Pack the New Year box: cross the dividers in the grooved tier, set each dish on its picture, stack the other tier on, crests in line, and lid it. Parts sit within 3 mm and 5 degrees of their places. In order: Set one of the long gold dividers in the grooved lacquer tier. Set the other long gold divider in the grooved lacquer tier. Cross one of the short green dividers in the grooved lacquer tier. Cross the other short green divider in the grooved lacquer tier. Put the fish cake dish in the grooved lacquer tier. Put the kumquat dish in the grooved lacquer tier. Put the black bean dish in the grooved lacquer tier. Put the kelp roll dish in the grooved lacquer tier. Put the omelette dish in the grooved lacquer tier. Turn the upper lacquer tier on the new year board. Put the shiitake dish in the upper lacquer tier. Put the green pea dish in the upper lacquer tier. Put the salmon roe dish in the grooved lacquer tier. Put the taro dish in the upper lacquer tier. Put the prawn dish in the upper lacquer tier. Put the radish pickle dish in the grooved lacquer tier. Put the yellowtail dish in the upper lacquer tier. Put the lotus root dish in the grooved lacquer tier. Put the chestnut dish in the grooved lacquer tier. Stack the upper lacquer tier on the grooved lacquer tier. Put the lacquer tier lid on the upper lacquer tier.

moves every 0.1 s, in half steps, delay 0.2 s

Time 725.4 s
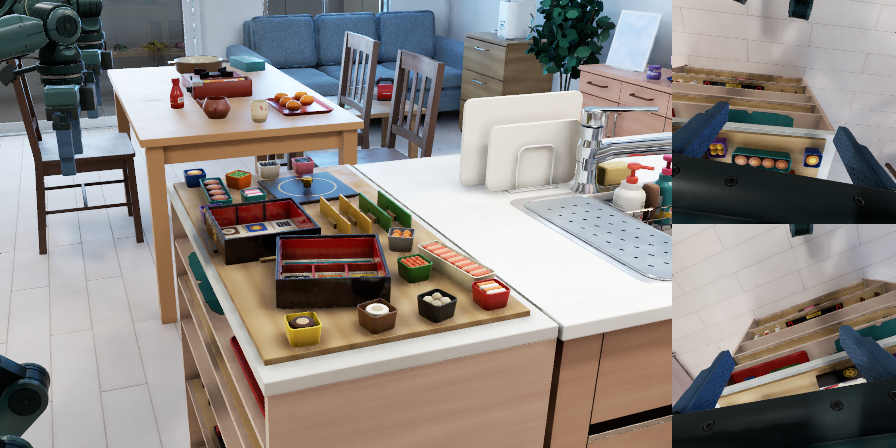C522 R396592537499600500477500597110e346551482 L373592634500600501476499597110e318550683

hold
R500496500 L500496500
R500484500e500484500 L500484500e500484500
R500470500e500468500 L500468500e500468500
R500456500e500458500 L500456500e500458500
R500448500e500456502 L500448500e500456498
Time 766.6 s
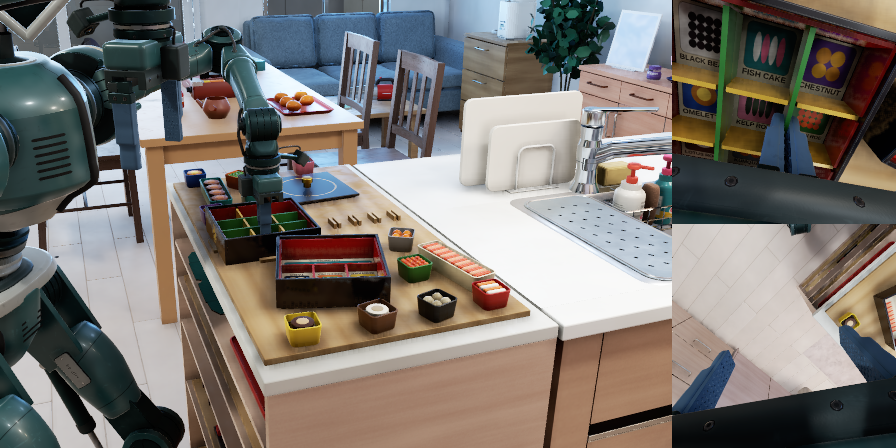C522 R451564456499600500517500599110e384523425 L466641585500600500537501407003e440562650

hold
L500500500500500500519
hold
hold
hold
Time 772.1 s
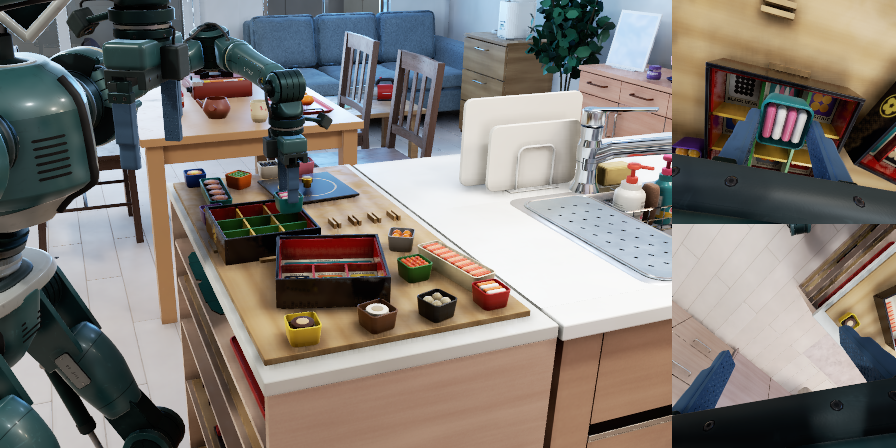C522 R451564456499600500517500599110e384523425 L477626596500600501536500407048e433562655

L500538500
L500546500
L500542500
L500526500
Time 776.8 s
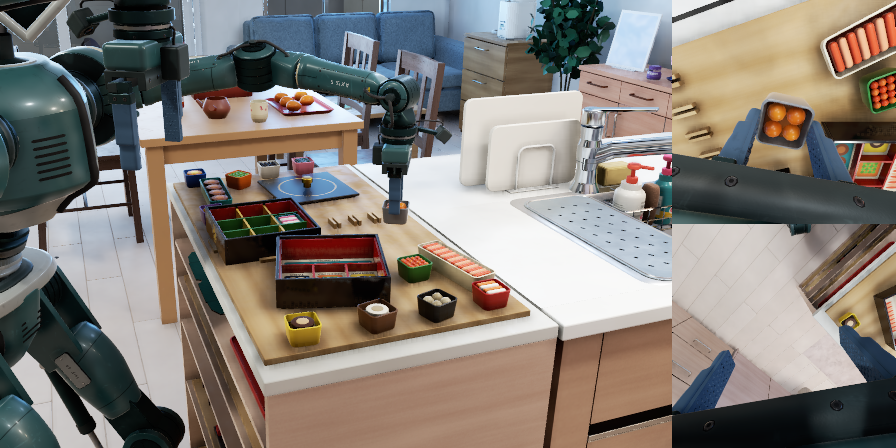C522 R451564455499600500517500599110e384523425 L528624583500600500487500401048e461563616

L376500502499476502500
L369502502499476502500
L368502503499476502500
L369502502499476502500e445496559
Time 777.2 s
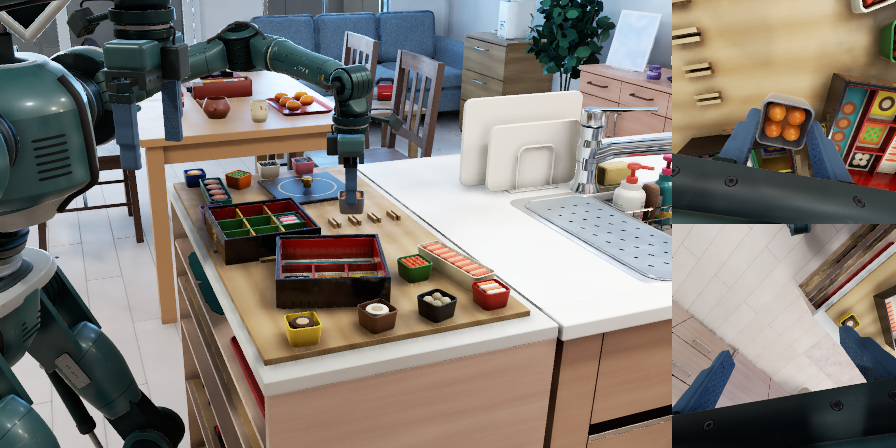C522 R451564456499600500517500599110e384523425 L505621584501600501502500400048e451558636

L369502502500476500500e446496551
L369502502501476503500
L368502503501476503500
L386510502499478502500
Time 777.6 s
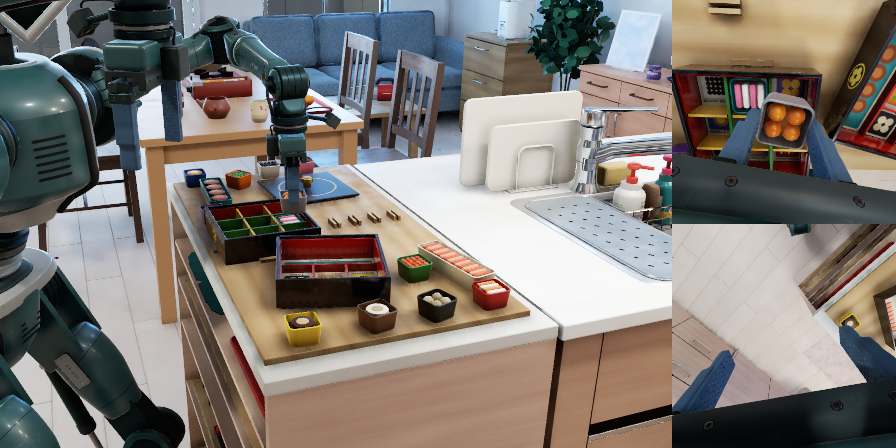C522 R451564455499600500517500599110e384523425 L477622585501600501519500402048e439557649

L415524501499484502500
L448524500501490503500
L478512500
hold
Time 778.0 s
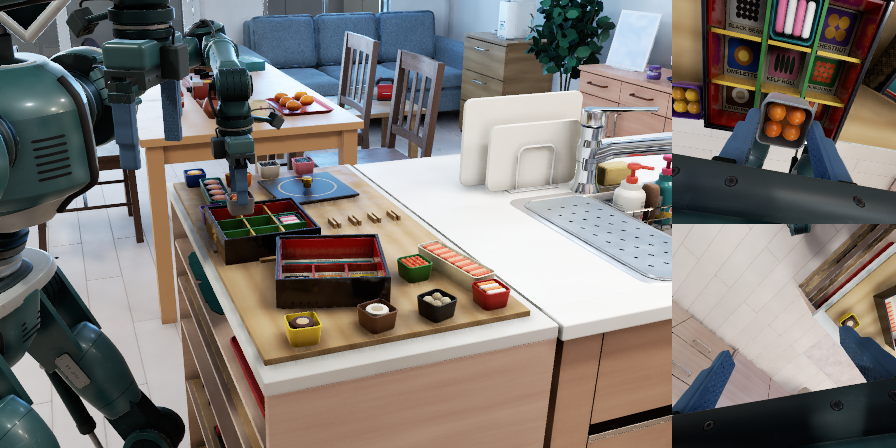C522 R451564456499600500517500599110e384523425 L453624586501600501534500406048e430561657

L500500500
hold
L500514500
L500532500
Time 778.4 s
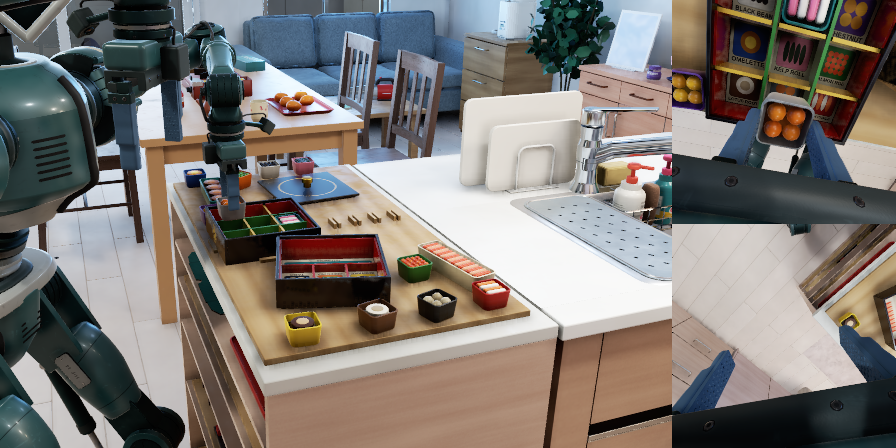C522 R451564456499600500517500599110e384523425 L450626586500600501536501407048e430561657

L500542500e508508497
L500542500e508506497
L500532500
L500516500498500499510
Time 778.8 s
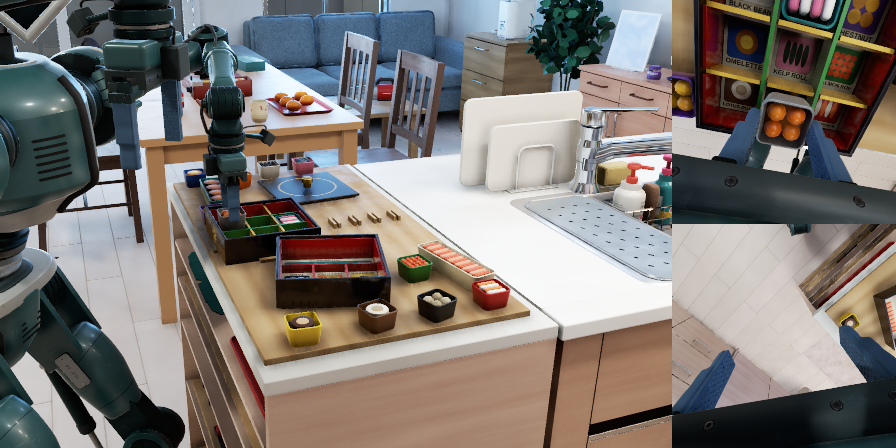C522 R451564456499600500517500599110e384523425 L450633586500600501536501407048e431563657

L500506500
hold
hold
hold
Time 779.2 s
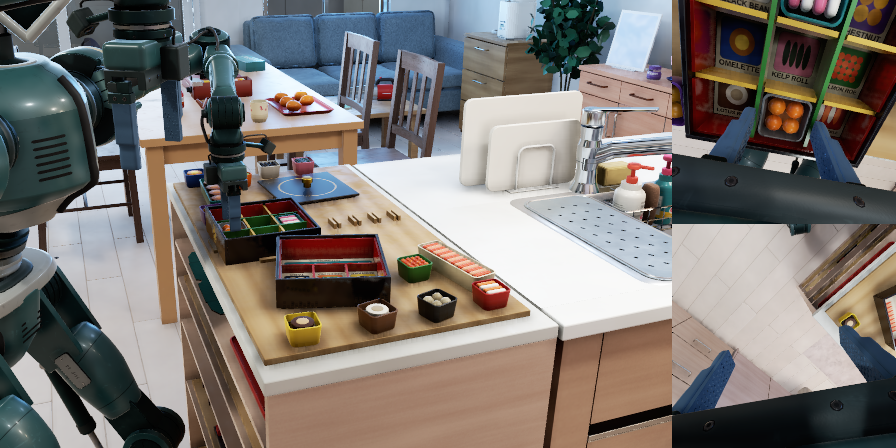C522 R451564456499600500517500599110e384523425 L450636586500600501536501407058e432564656

hold
L501462507
L501432522
L503444564
L505476606
L507496629
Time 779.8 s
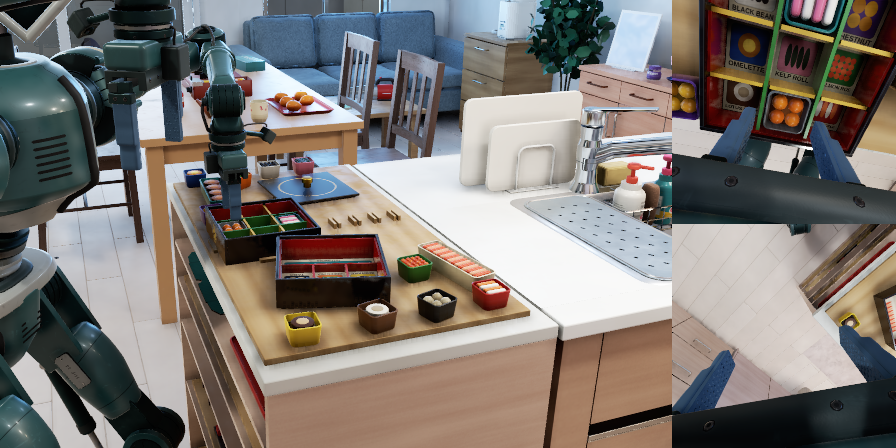C522 R451564455499600500517500599110e384523425 L451629588501600501536500407058e428563659

L507502633
L505504632
L506506635e406558508
L506506637e422554500
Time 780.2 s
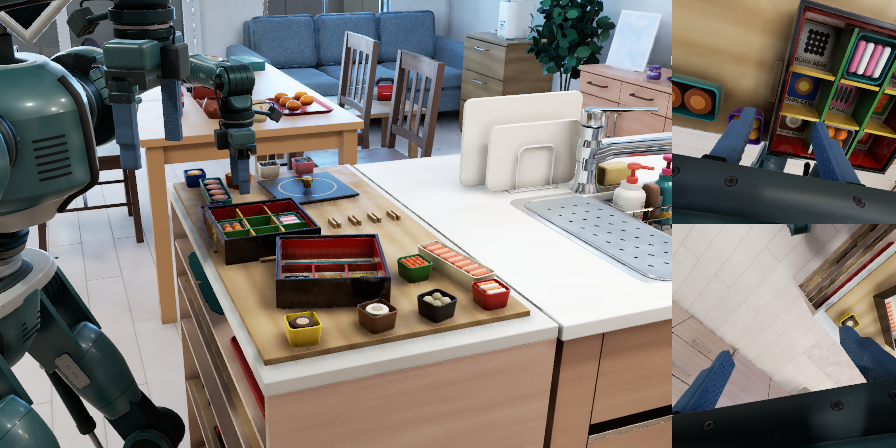C522 R451564456499600500517500599110e384523425 L452626612500600499535499406058e404576670

L506506635e439542496
L504506634e457526495
L504504636e469514496
L506504635e484508497
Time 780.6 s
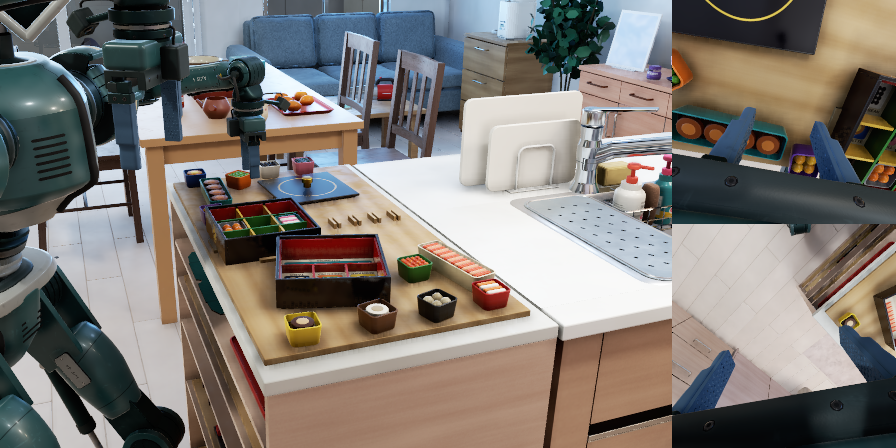C522 R451564456499600500517500599110e384523425 L454627640500600499535499406058e386587671

L506504635e494502500
L506506635e504494502
L505504632e518488503
L504504614504500502500
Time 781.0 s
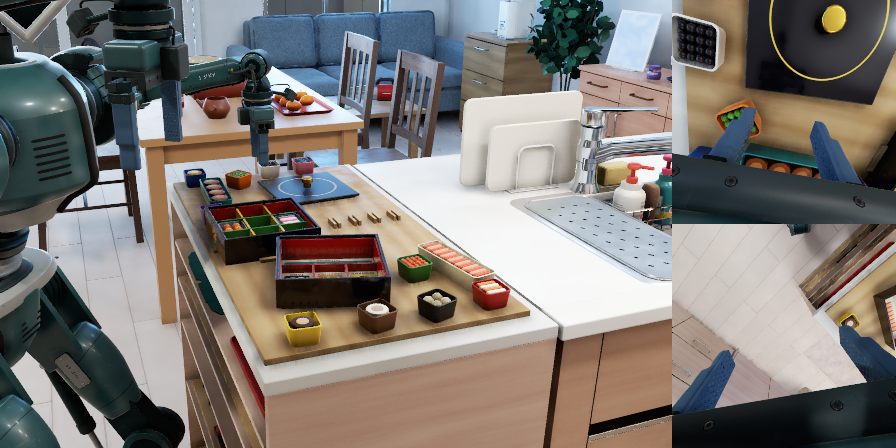C522 R451564455499600500517500599110e384523425 L456628668500600498535498406058e382589670

L503504590
L502502553
L500500520
hold
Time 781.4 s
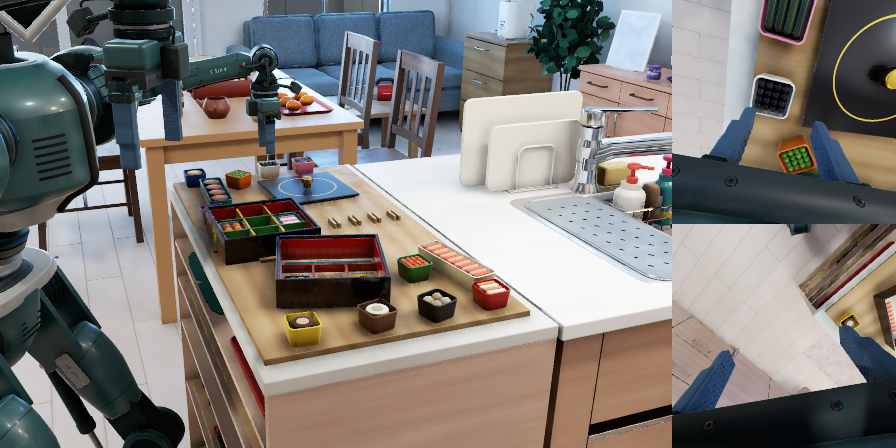C522 R451564456499600500517500599110e384523425 L457628692500600498535498406058e386586671

hold
L502526501500502500500
L500550500
L500556500e496510498
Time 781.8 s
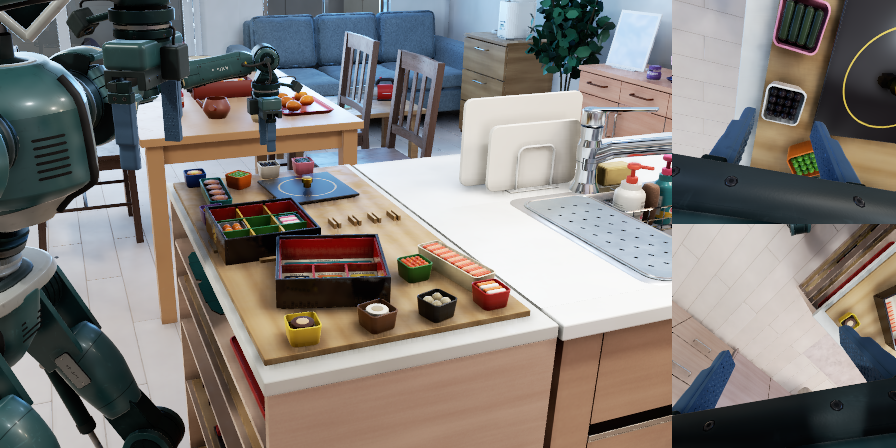C522 R451564455499600500517500599110e384523425 L457628694500600499535499406058e387585671

L500548500
L500528500
L500512500
hold
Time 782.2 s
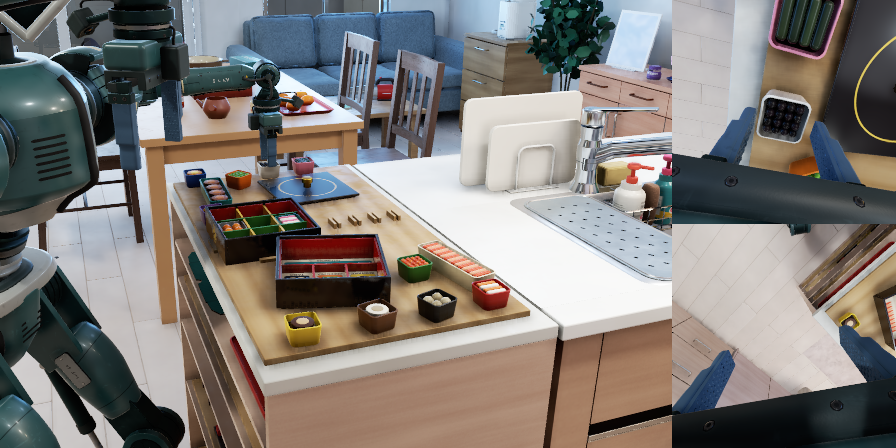C522 R451564456499600500517500599110e384523425 L457639694500600499535499406058e386586671

hold
L500500500500500500476
hold
hold
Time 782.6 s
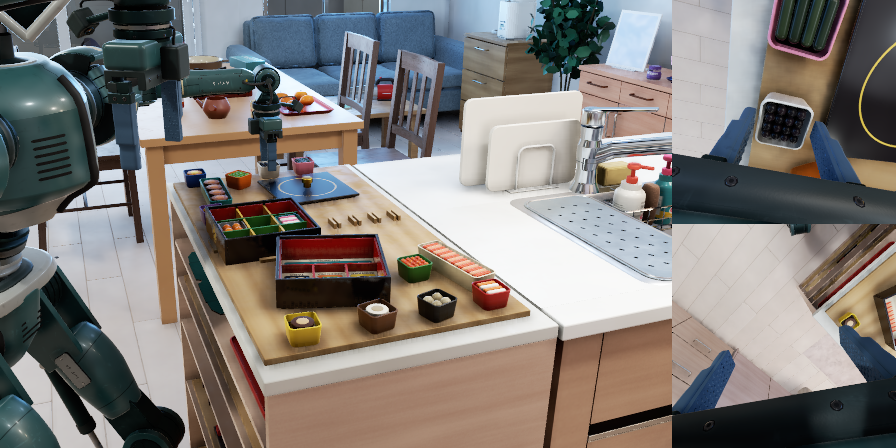C522 R451564456499600500517500599110e384523425 L457641694500600499535499406058e386586671

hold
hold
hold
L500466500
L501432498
